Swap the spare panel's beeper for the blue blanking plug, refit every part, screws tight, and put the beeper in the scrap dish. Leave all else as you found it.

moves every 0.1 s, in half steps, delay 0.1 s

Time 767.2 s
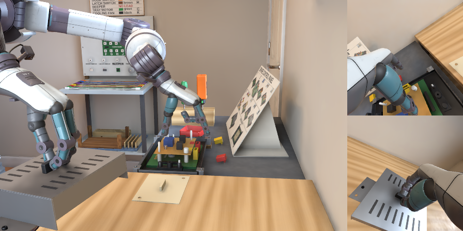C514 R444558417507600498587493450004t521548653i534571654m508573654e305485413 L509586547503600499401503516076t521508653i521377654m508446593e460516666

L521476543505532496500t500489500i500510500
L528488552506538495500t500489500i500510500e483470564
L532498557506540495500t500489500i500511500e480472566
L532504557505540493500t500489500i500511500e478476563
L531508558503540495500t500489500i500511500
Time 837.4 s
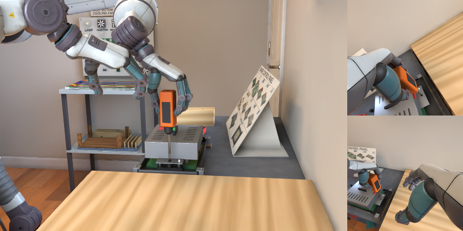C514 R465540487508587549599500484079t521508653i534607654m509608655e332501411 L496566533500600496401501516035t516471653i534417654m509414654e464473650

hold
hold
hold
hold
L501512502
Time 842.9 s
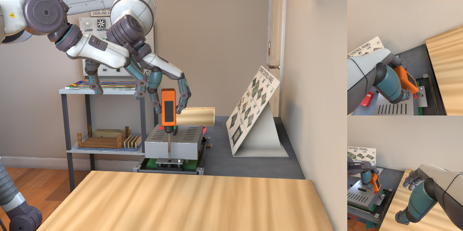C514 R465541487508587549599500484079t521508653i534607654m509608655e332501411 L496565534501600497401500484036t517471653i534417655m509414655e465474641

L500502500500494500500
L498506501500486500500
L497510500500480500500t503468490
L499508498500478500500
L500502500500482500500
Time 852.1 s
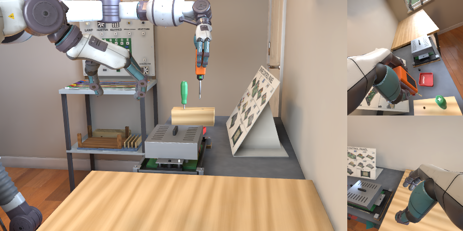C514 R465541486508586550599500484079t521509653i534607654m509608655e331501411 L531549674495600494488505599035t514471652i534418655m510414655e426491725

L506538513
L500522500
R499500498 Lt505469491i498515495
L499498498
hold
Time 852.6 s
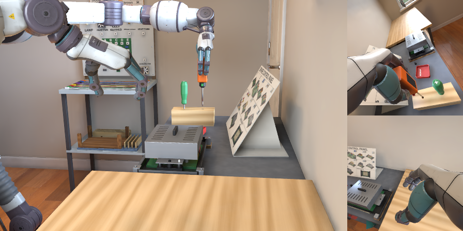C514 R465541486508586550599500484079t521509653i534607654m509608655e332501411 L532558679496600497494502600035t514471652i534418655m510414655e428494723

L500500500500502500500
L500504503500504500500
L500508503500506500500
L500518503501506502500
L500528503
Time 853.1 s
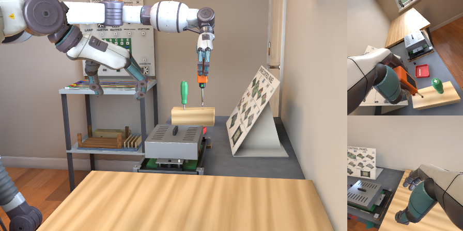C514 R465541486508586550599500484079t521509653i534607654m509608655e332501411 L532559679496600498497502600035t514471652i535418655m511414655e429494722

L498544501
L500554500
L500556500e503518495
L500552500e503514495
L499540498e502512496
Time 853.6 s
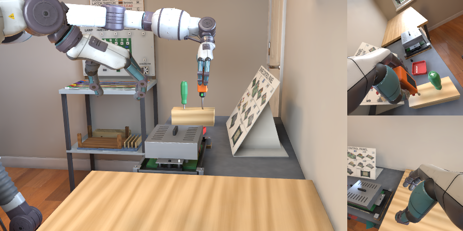C514 R465541486508586550599500484079t521509653i534607654m509608655e332501411 L532570679496600498498502600035t514471652i535418655m510414655e430499720

L499528498e502510496
L498514501
L498502501
hold
hold
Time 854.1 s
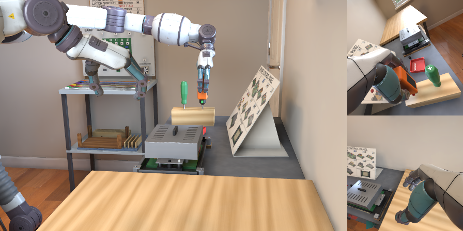C514 R465541486508586550599500484079t521509653i534607654m509608655e332501411 L532577679496600498498502600035t514471652i535418655m510414655e431501720

L500500500t504476494i498511496m499512496
Lt501492499i499504499m499504499
Lt500501500i500499500m500500501
Lm500499500
Li500499500
Lt501500500i500499500m500499500
Lt500502500i500497500m500497500
Lt503506500i500491500m500494500
Lt506509500i500489500m499491499
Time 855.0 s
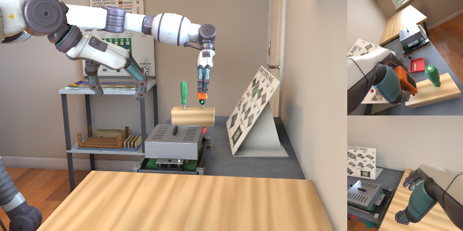C514 R465541486508586550599500484079t521509653i534607654m509608655e332501411 L532577679496600498498502600041t513474652i535415655m511411655e431501720

Lt506509501i499488500m499490499
Lt505506501i499492500
Lm499497500
Lt502500500
hold
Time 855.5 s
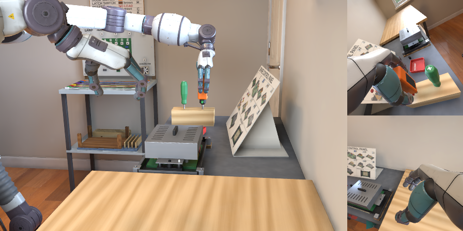C514 R465541486508586550599500484079t521509653i534607654m509608655e332501411 L532577679496600498498502600064t521484653i534401655m509400654e431501720

L500496500
L500484500
L500464500
L500434500
L500412500e492464509
L499400498e488458510
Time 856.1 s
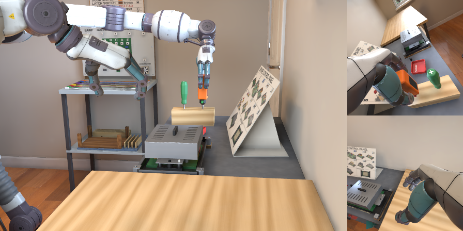C514 R465541486508586550599500484079t521509653i534607654m509608655e332501411 L532570679496600498498502600063t521484653i534401655m509400655e430499721

L498404491500496500500e488462510
L496432474500484500500e479474518
L495464457500472500500e471484525
L492492444500464500500e466494528
L492498438499462498500e464494528
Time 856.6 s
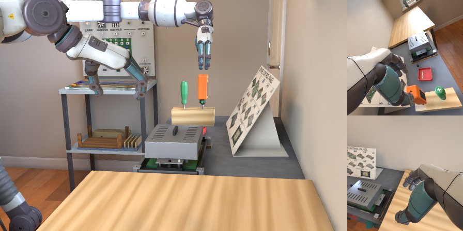C514 R465541486508586550599500484078t521509653i534607654m509608655e332501411 L532551674497600498488501599063t521484653i534401655m509400655e426491725

L491506437497460497500e471496525
L491516437497460497500e470498523
L490526435497460497500e474500519
L493532436499460496500e480498514
L493540436500458497500
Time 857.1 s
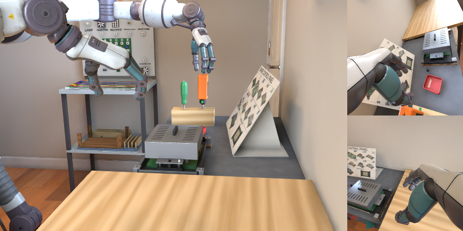C514 R465541486508586550599500484079t521509653i534607654m509608655e332501411 L530553659498600497455502589063t521484653i534400655m509400655e420489730

L493548436500458497500
L493550436499460496500
L493550436499460496500
L490552435499460496500e520494486
L490552435500460497500
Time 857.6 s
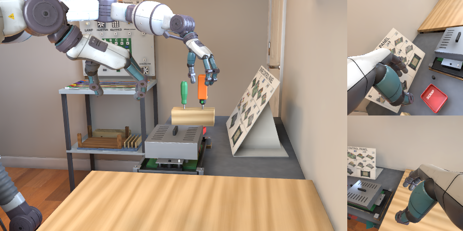C514 R465541486508586550599500484079t521509653i534607654m509608655e332501411 L528564643501600498426502567063t521484653i534400655m509400655e420489730

L491552434500460497500
R502496499500500500500 L494548434500460497500
L493554436500460497500
L492558438499462496500
L495572444499466496500
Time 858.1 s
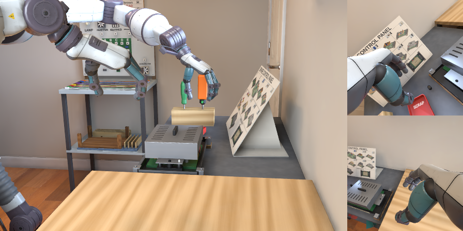C514 R465541486508586550599500484079t521509653i534607654m509608655e332502411 L526577626503600498407503538063t521484653i534400655m509400655e428491723

L495584454500472497500e541544455
L497590469502480499500e532544460
L499586483502488499500e521542469
L499574493e513536481
L499554498e508526488
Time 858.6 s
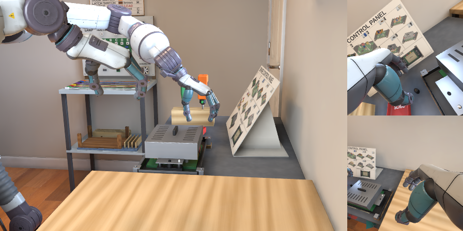C514 R465541486508586550599500484079t521509653i534607654m509608655e332501411 L525596616504600499401504517063t521484653i534400655m509400655e437502713

R498500501 L499526498
hold
L500502500
hold
hold
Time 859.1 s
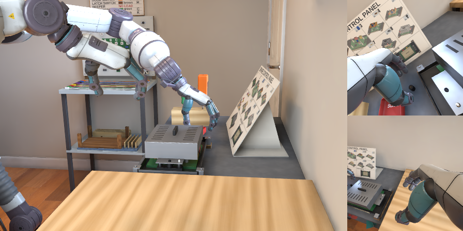C514 R465541486508586550599500484079t521509653i534607654m509608655e332501411 L525603616505600499401505516063t521484653i534400655m509400655e438505712

L500500500
L498504501t500496500i500504500m500504500
L500514503t500493500i500507500m500507500
L500528503500498497500t500490500i500510500m500510500
L500538503t500489500i500511500m500511500
L501540502t500490500i500511500m500511500
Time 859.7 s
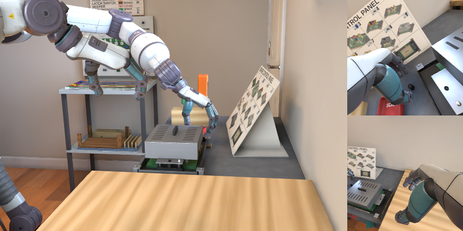C514 R465541486508586550599500484079t521509653i534607654m509608655e332501411 L525606616505600499401505516051t521478653i534407655m509406655e438507711

L500534500t500492500i500505500m500505500
L500522500500500500500t500497500i500504500m500504500
Lt500501500m500501500
Lt500496499i500504499m500504499
Lt500499500i500501500m500501500
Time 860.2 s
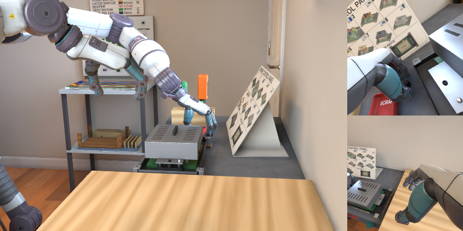C514 R465541486508586550599500484079t521509653i534607654m509608655e332501411 L525613617506600499401506515031t521468653i534417655m509416655e438511710

Li500499500
Lt500499500i500503500m500502500
Lt500496500i500505500m500505500
Lt500495500
Li500505500m500505500
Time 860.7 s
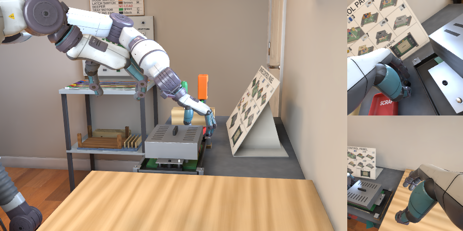C514 R465541486508586550599500484079t521509653i534607654m509608655e332501411 L525613617506600499401506515023t522465653i534422655m509421654e438511710

Lt500496500i500505500m500505500
Lt500496500i500505500m500505500
Lt500496500i500505500m500505500
Lt500496500i500505500m500505500
Lt500501500i500501500m500505500
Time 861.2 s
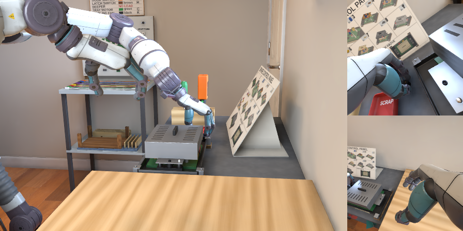C514 R465541486508586550599500484079t521509653i534607654m509608655e332501411 L525613617506600499401506515011t522460653i534428655m509428654e438511710

Lt500501500m500505500
Lm500505500
Lt500494499i499504499m500501499
Lt501490497i499506498m500501498
Lt500492498i499505499m500499499
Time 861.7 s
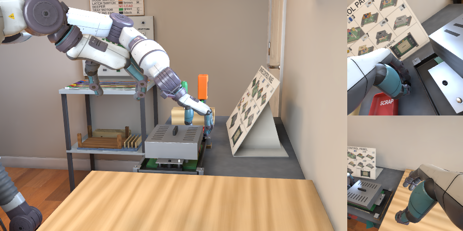C514 R465541486508586550599500484079t521509653i534607654m509608655e332501411 L525613617506600499401506515008t521460653i534429655m509433654e438511710

L500492500t501493498m500501499e503490500
L500480500t501493499i499505499m500503499e501482502
L500460500t502492498i499506498
L500442500
L497434505
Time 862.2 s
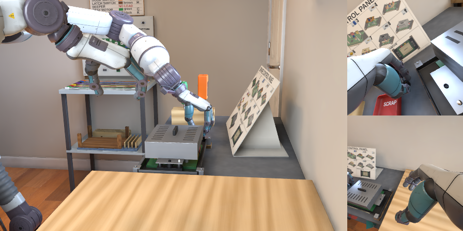C514 R465541486508586550599500484079t521509653i534607654m509608655e332501411 L525608617506600499401506515007t521458653i534430655m509433654e438508711

L494432518e484464527
L489452543e471468537
L481486571e456484547
L477512588t502490498i499507498e446494554
L477526590t502491498i499506498e445500552
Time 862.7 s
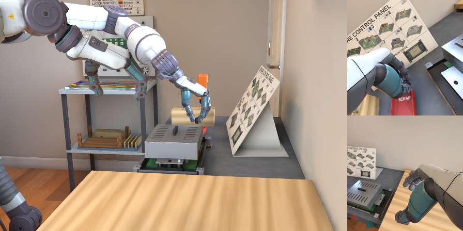C514 R465541486508586550599500484079t521509653i534607654m509608655e332501411 L522597627506600499401506515007t521458653i534430655m509433654e432502719

L483532570498502501500t502492498e459506535
L488534539e477506519
L498526513e494506505
hold
hold
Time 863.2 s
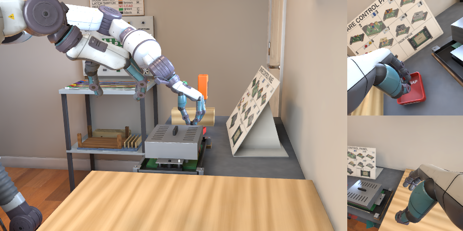C514 R465541486508586550599500484078t521509653i534607654m509608655e332502411 L519605639505600499401506516006t521458653i534430655m509433654e423503727

L500498500
hold
hold
L502510506497500503500
L503520510494498505500
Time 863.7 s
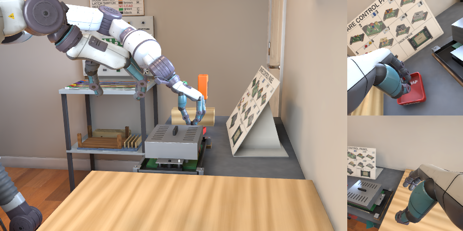C514 R465541486508586550599500484079t521509653i534607654m509608655e332501411 L519604639505600498401506516006t521458653i534430655m509433654e423503727

L503532513492498506500
L502536509494500505500
L502532506
L500518500
L500508500
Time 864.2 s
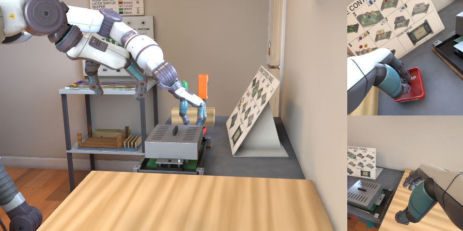C514 R465541486508586550599500484079t521509653i534607654m509608655e332501411 L519612641501600494401502515006t521458653i534430655m509433654e423505726

Lm500501500
hold
hold
Lt501496499i499503499
Lt500501500i500501500m500500499
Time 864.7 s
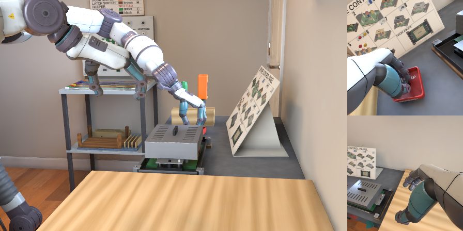C514 R465541486508586550599500484079t521509653i534607654m509608655e332501411 L519612641502600494401503515006t521458653i534430655m509433654e423506726

Li500499500
Lm500499500
Lt500501500i500499500m500498501
Li500498500
Lt500505500i500494500m500493500
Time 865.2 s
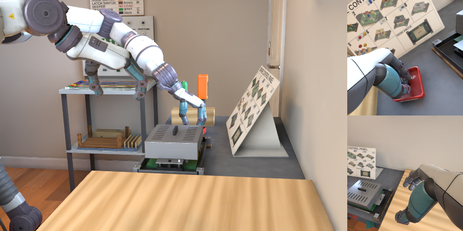C514 R465541486508586550599500484079t521509653i534607654m509608655e332501411 L519612641502600494401502515010t521460653i535428655m509432654e423506726

Lt500508500i499489499m500488500
Lt501506500i499492500
Lt501502500
Lt500499500
Lt500498500i500501500
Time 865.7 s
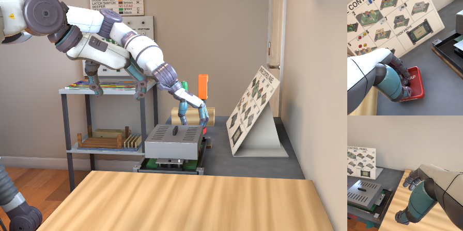C514 R465541486508586550599500484079t521509653i534607654m509608655e332501411 L519612641502600494401502515027t521466653i534418655m509420654e423506726

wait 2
L500490500
L500474500
L500456500e494476508
L497440500e491470511
L488422502e480466520
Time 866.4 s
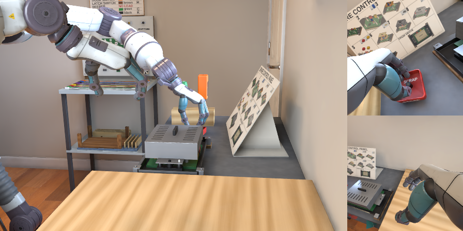C514 R465541486508586550599500484079t521509653i534607654m509608655e332501411 L519606641502600494401503515025t521465653i534419655m509419654e422504727

L471410506e465464530
L455400506e454464536
L450394509e449462538
L452410509
L467432504
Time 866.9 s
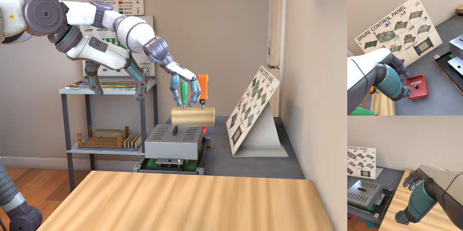C514 R465541486508586550599500484078t521509653i534607654m509608655e332502411 L510582643502600494401503515025t521465653i534419655m509419654e413495735

L481460503
hold
hold
hold
hold
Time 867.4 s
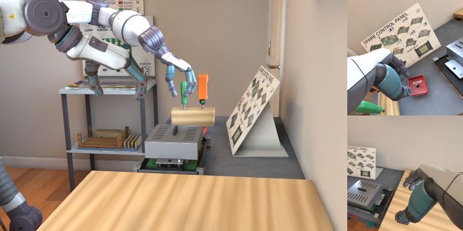C514 R465541486508586550599500484079t521509653i534607654m509608655e332502411 L507575643502600494401503515025t521465653i534419655m509419654e408492738

hold
hold
hold
L500500500
hold
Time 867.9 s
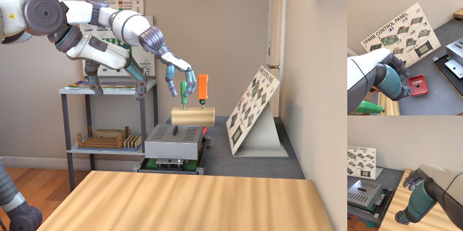C514 R465541486508586550599500484079t521509653i534607654m509608655e332502411 L507575643502600494401502515025t521465653i534419655m509419654e408492738

hold
hold
hold
hold
hold
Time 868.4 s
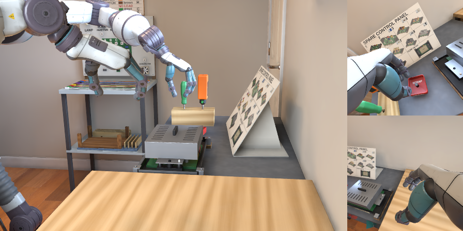C514 R465541486508586550599500484079t521509653i534607654m509608655e332502411 L507575643502600494401502515025t521465653i534419655m509419654e408492738

done
